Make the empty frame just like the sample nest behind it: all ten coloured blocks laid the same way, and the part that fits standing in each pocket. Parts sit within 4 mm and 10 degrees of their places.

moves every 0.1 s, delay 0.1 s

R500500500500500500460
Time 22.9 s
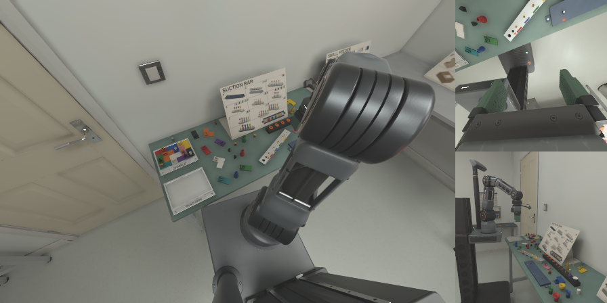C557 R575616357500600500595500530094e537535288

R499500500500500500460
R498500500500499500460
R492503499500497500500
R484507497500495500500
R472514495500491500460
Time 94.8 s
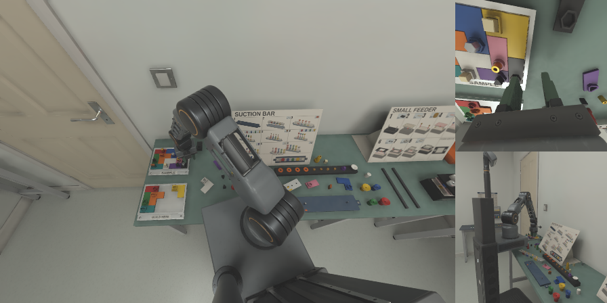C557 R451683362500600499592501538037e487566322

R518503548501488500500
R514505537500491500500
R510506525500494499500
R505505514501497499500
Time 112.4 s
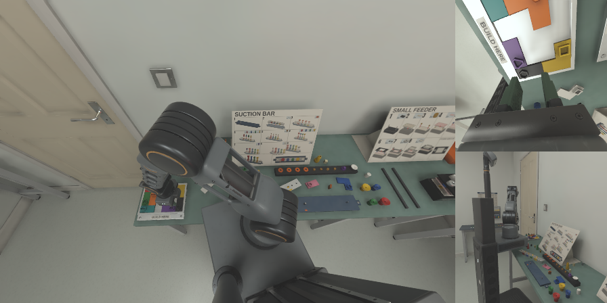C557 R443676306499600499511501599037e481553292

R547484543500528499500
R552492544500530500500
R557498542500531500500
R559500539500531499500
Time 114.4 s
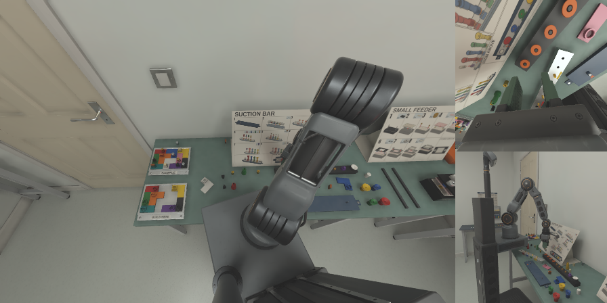C557 R575670341499600500573501431037e552544309

R559522475500528499500
R550527475499525499500
R538528479499520499500
R527525484500514499500
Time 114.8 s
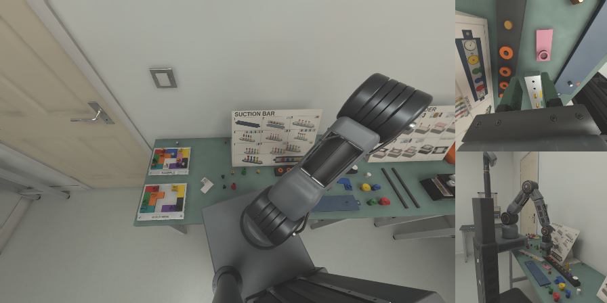C557 R597679331499600500541500409037e568551308

R516517491500508499500
R507510496
R502504499
hold
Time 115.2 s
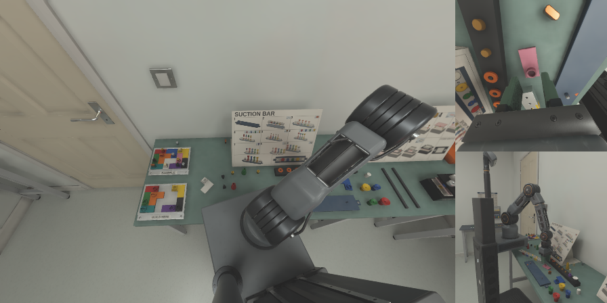C557 R603686327499600500532500405037e576557308

hold
R500500500
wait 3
R500503500
R500506500
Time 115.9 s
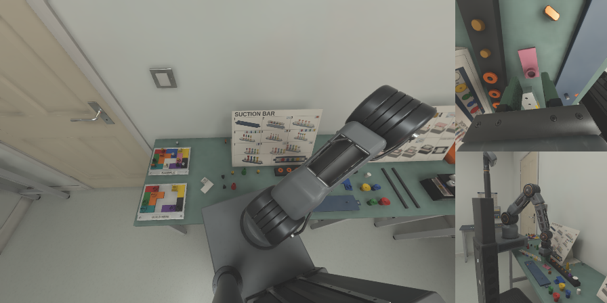C557 R603686327500600500532500405037e577557308

R500510500
R500513500
R499514500
R500512500
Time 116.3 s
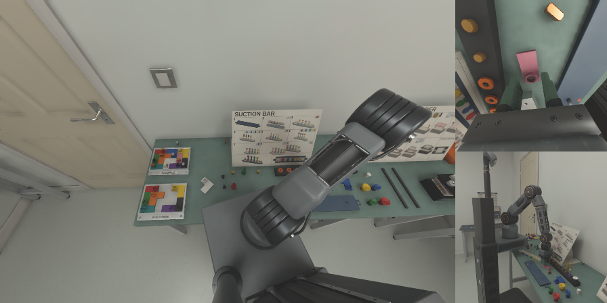C557 R603690327500600500532500405037e579560310

R500509500
R500506500
hold
hold
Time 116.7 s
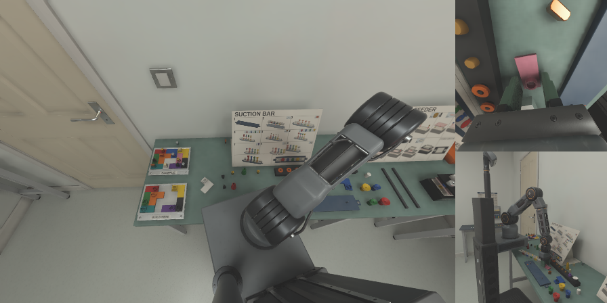C557 R603694327500600500532500405037e581563311

R500500500500501500463
hold
hold
hold
hold
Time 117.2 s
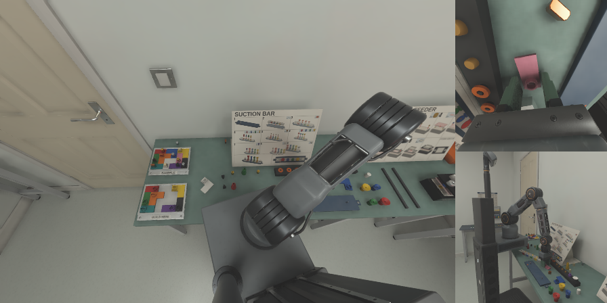C557 R603694327500600500531500405037e581563312

hold
hold
hold
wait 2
R500497500
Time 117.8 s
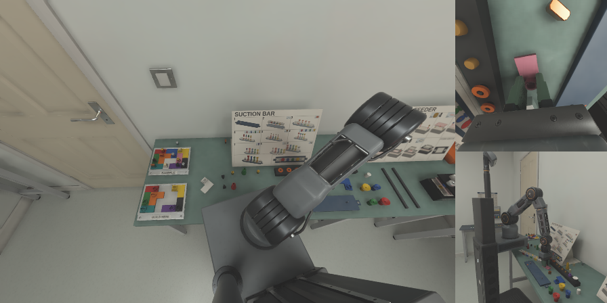C557 R603694327500600500531500405020e581563312

R500493500
R499485500
R497476502500499500500
R491465506500497500500
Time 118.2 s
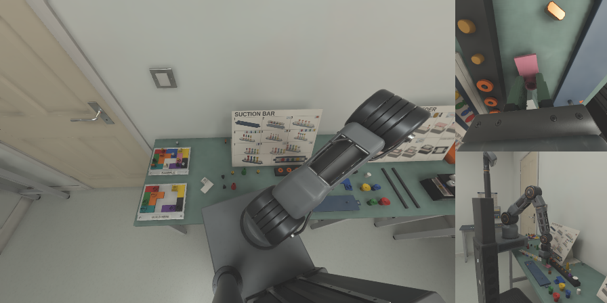C557 R603690327500600500531500405020e579561310

R483458511500496500500
R470455517500493500500
R459456523499491500500
R448463526499488501500
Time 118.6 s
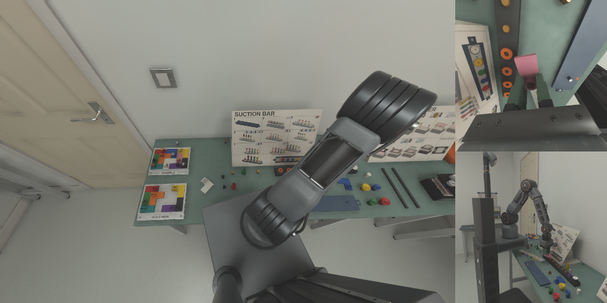C557 R594672333501600500539500408020e566549306

R440472527500487501500
R434482525500486501500
R431491522500485501500
R429497517500485501500
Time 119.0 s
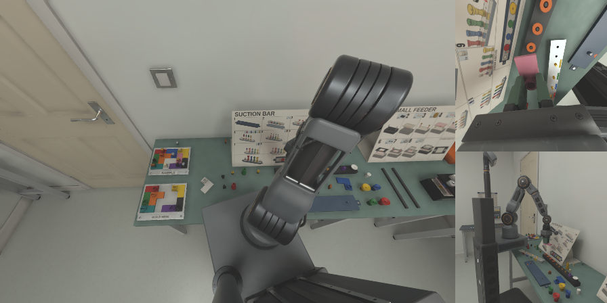C557 R569661344501600499555499417020e548540303

R428500513500485501500
R427500509500486501500
R427501506500486502500
R427501501500485502500
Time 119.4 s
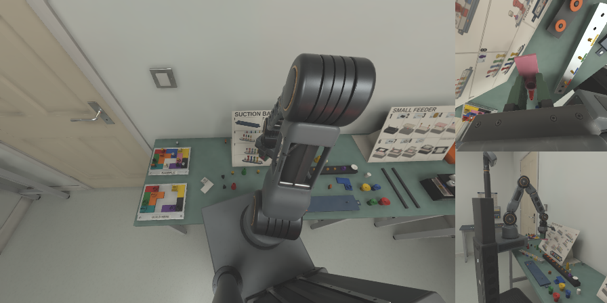C557 R539661349501600499571499430020e535539304

R427501496500485501500
R428501492500485501500
R427502488500485502500
R428505484500486502500
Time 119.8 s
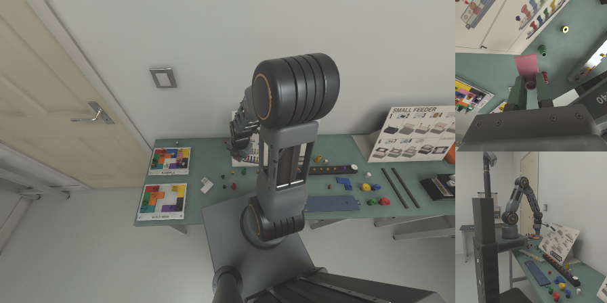C557 R509661347501600500585499447020e523539304

R429509481500486501500
R431514477499485501500
R433519473499485501500
R435523469499486501500
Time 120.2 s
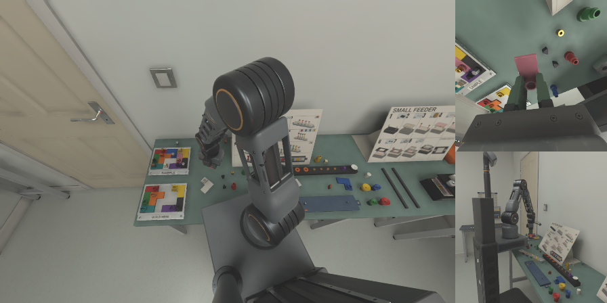C557 R480665338501600499594499466020e510542304

R437526466500486501500
R440528463500486501500
R444528460499486501500
R450526460499487501500
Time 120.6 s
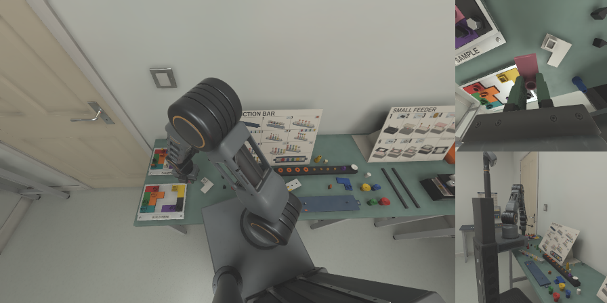C557 R455676324501600500599499485020e491550303

R457524462499488501500
R467519468500491501500
R477514476500494501500
R487509486500496501500
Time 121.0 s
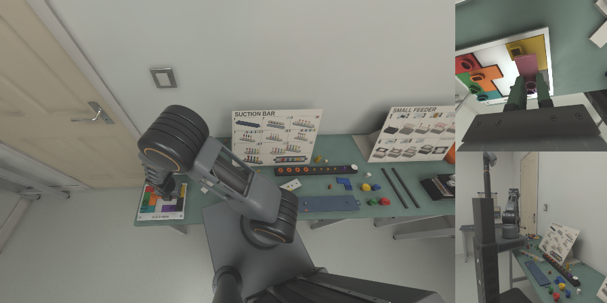C557 R439685309501600500600499500020e477559297

R494505493
R497502497499499500500
hold
hold
